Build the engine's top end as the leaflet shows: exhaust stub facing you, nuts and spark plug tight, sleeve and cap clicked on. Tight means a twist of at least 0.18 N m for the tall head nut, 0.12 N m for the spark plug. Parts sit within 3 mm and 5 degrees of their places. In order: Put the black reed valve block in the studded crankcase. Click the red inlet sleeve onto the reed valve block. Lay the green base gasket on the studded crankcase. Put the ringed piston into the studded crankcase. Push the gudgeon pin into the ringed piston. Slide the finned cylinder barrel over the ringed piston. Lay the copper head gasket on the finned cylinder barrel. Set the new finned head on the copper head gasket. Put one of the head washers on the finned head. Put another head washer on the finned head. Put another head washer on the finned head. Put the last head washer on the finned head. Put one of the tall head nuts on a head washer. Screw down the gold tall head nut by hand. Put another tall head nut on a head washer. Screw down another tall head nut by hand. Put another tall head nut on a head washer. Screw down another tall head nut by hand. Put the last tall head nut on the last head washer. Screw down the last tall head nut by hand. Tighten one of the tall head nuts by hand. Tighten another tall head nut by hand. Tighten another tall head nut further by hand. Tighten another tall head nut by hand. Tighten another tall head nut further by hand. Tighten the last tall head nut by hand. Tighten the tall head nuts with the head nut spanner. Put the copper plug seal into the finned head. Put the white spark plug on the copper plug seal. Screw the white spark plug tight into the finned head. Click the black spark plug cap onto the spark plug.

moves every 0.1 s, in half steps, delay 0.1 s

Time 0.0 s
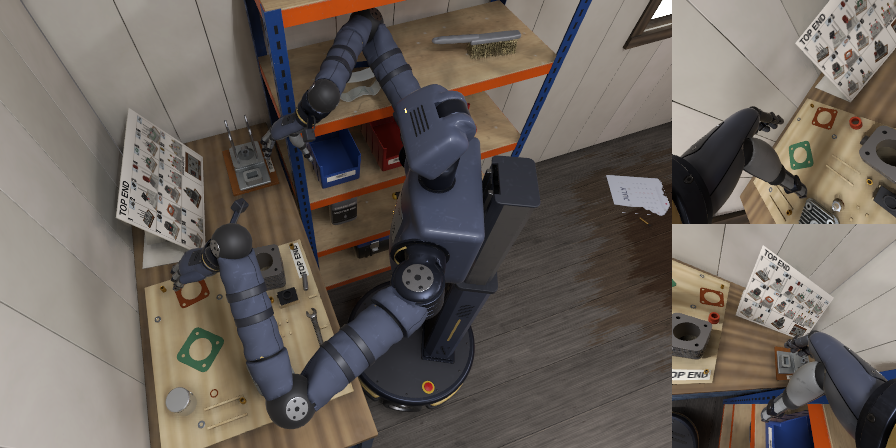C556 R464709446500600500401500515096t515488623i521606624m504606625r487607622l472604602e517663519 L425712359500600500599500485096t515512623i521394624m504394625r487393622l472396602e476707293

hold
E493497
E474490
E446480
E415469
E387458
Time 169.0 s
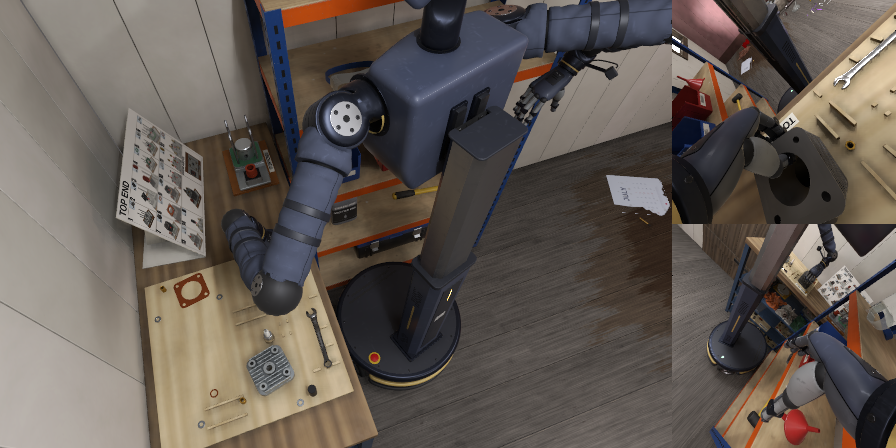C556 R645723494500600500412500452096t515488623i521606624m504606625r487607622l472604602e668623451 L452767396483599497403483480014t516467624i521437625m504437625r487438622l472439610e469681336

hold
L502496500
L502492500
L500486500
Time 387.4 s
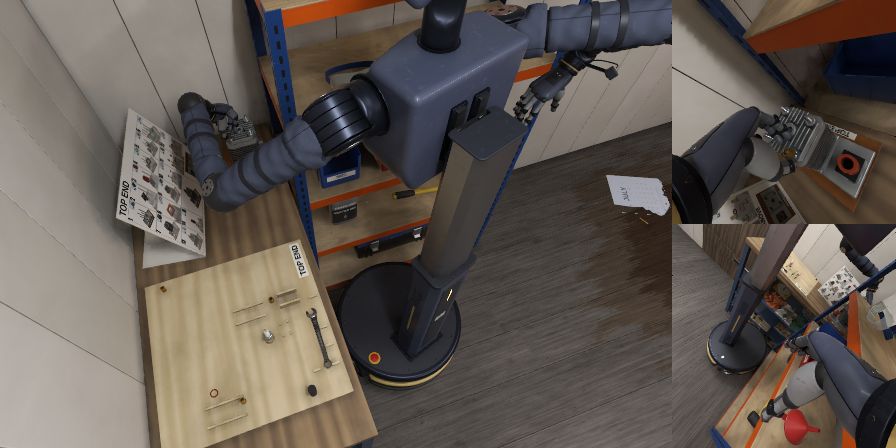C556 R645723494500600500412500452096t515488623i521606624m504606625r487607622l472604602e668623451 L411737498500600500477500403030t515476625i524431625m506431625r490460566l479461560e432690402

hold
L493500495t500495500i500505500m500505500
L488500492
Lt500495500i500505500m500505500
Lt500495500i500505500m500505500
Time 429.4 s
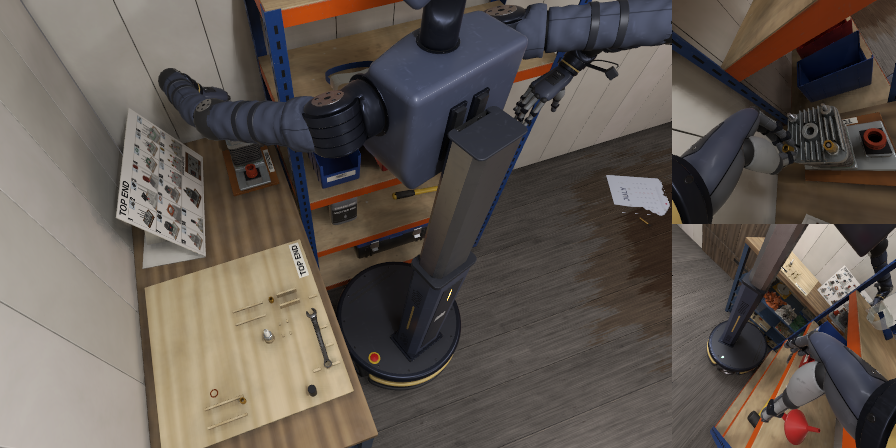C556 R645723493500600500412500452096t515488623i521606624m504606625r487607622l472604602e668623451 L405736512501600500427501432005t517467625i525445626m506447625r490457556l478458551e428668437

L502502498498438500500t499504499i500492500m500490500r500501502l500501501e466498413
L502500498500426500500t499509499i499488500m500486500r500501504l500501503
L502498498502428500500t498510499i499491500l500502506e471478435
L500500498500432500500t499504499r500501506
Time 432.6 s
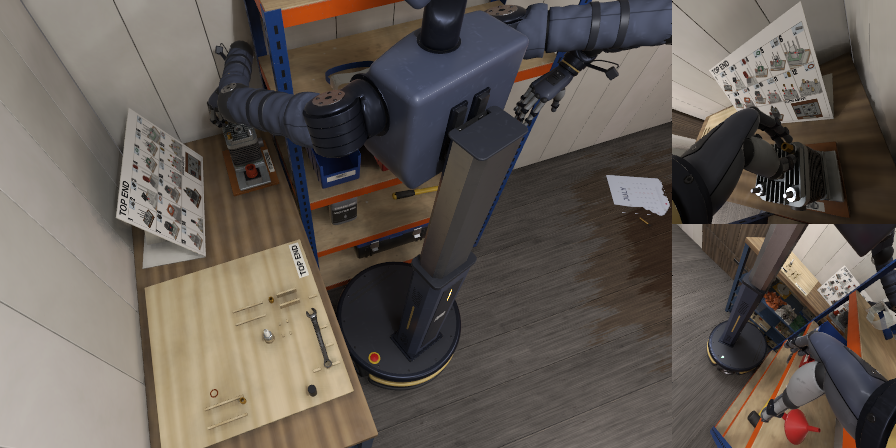C556 R646723493500600500412500452096t515488623i521606624m504606625r487607622l472604602e668623451 L406736512500600500575500566017t515470624i524439625m506438625r490459566l479461559e438669452

L500500498500602500500t500496500i500499500m501500500
L502500498500604500500t500496500e445480414
L502502498500604500500t500496500
L500500500500604500500t500495500m500499500
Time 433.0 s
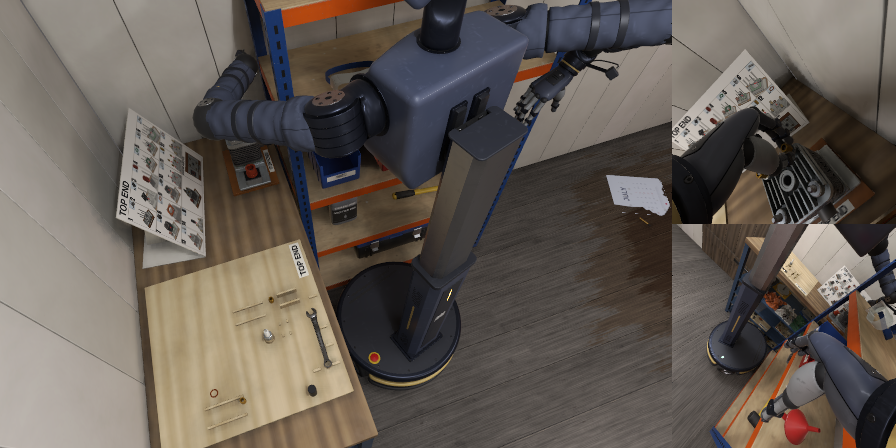C556 R646723493500600500412500452096t515488623i521606624m504606625r487607622l472604602e668623451 L405736512499600500600501503010t515465624i524440626m507439626r490459566l479461559e426666435

L500500502500604500500t500498499i500502499m499502499e468474425
L498498502500602500500t500493497i499505498m499506497r500500498l500500499
L498498500500590500500t501486495i499508498m499508497r500500497l500500497
L498498500502576500500t501484494i499507498m500508497r500500497e488468474
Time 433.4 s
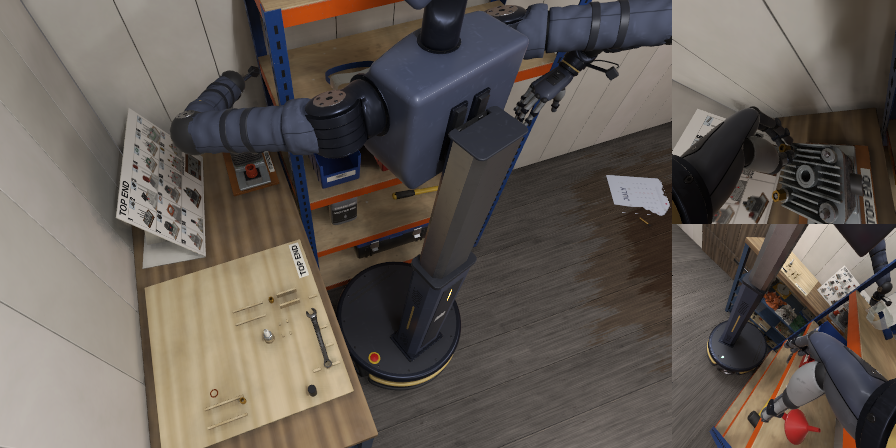C556 R646723493500600500412500452096t515488623i521606624m504606625r487607622l472604602e668624451 L406736512499600499573500431007t516462624i524442624m506439625r490459566l479461559e420661419

L496498501502570498500i499504499r500500497l501499497
L497498503500562498500t499487495m500509497r500500497
L497498505500554500500t498487495r500500497l501499498
L497498505502550500500m500509496r500500497l500500498
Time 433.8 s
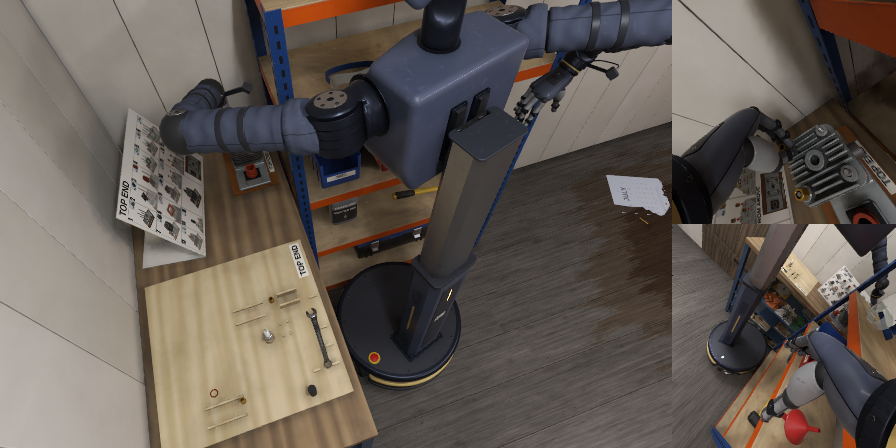C556 R646723493500600500412500452096t515488623i521606624m504606625r487607622l472604602e668623451 L406736511499600499527500404002t518460623i523446624m506440625r490459562l479460555e418655415

L497496505502550500500t497488495i500501500l500500498
L497496507500556500500t497487495r500499497l500500498e512546509
L497498507500562500500l500499498e519560518
L497498507500564500500m500507497e524558533
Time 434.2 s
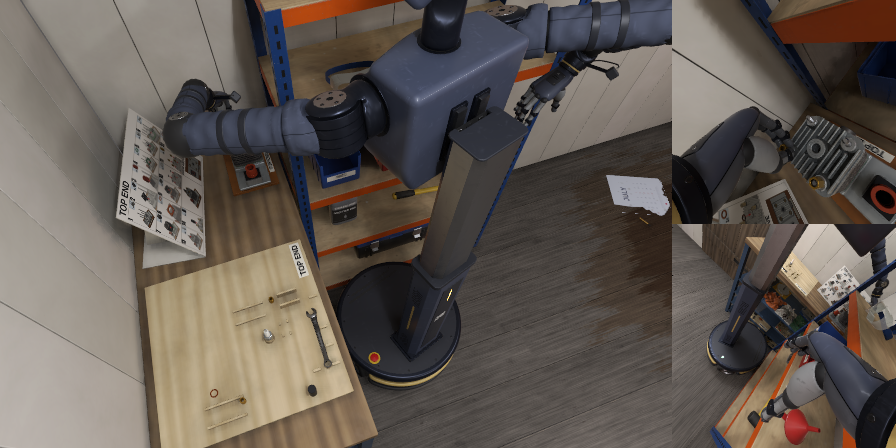C556 R646723493500600500412500452096t515488623i521606624m504606625r487607622l472604602e668623451 L406736511498600500488499401002t518461624i523447624m506441625r490459558l479459553e419660416

L497498507500570500500t496489496i499503499m500507498r499499499l500499499e530548559
L499500504500578498500t494489496
L499500506500574498500t493488495m500506497r500499499
L501500506500544498500m500506497r500499499
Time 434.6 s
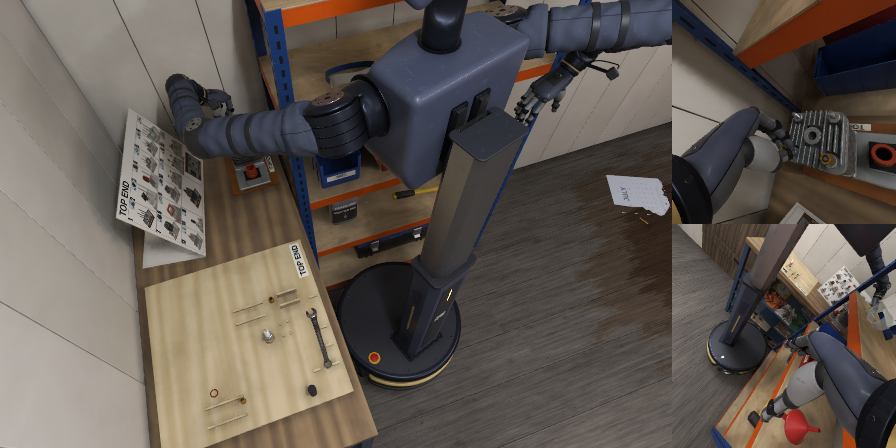C556 R646723493500600500412500452096t515488623i521606624m504606625r487607622l472604602e668623451 L405736511498600501439500421000t519459623i523447624m506443625r490458557l478458551e425670427

hold
hold
Lt491487495i500502499
hold
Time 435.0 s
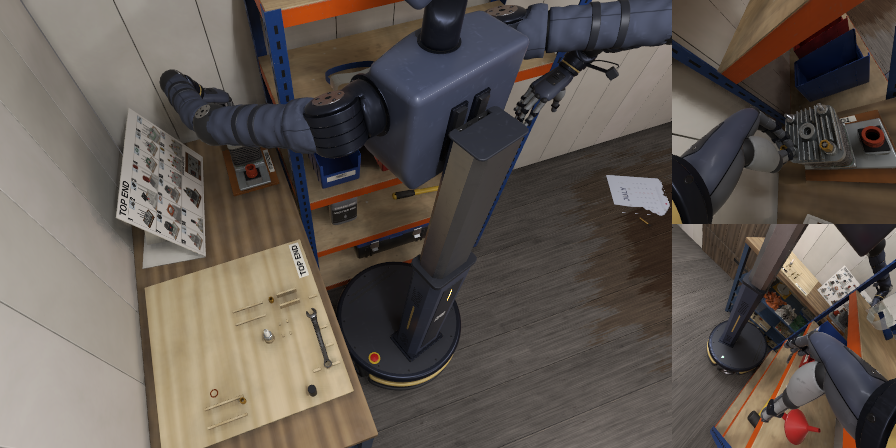C556 R646723493500600500412500452096t515488623i521606624m504606625r487607622l472604602e668623451 L405736511499600501425500434000t519460624i522448624m506442625r490457556l478458551e427669435

hold
hold
hold
L498500509500498500500t492488495m500506498
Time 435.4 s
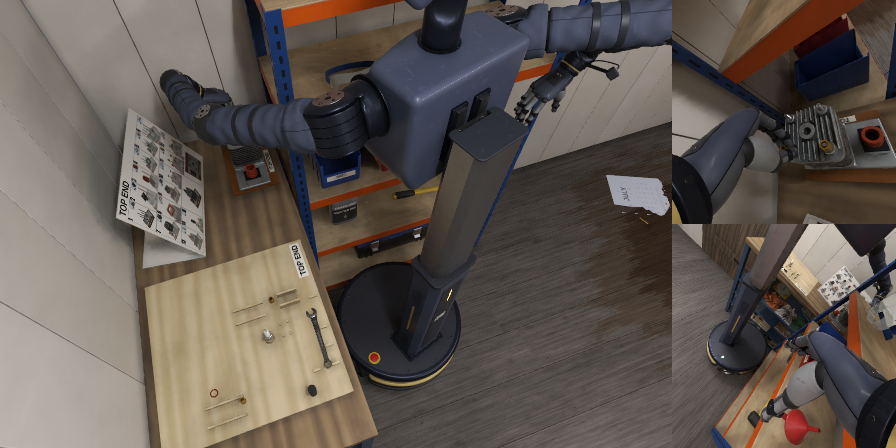C556 R646723493500600500412500452096t515488623i521606624m504606625r487607622l472604602e668623451 L405736511499600501425500434001t519461624i523448623m506442625r490457556l478458551e427669435

L496500511500496500500t496494498i500501500m500503499
Lt500501500i500499500m500500499
L498502511500492498500t499502500i500498500m500499500
L496502509500464498500t499503500i500497500m500497500
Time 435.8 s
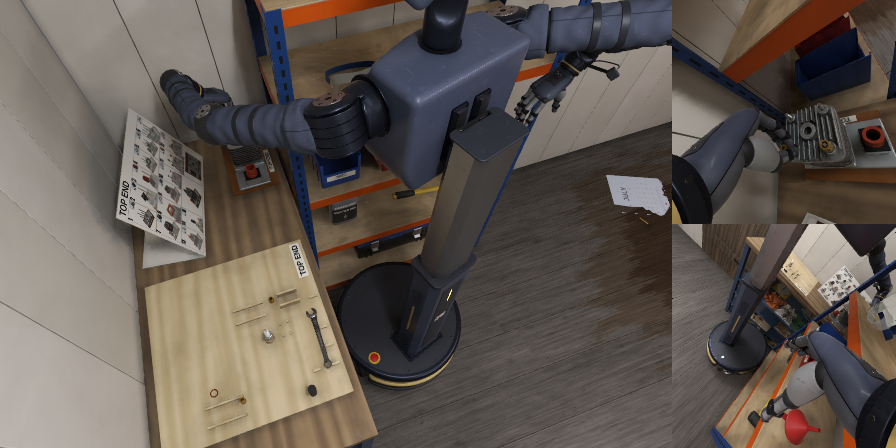C556 R646723493500600500412500452096t515488623i521606624m504606625r487607622l472604602e668623451 L405736511498600501426500433002t520461624i523447624m507441625r490457556l478458551e427669435

L495502507500434498500t498503500i500496500m500495500
L498500500502424498500t495509499i500490500m500490500r500501502l500501501
L502498498502426500500t493510499i500487501m500493500r500502506l500501503
L502500500502430500500t494509499i500491501r500501505l500501503
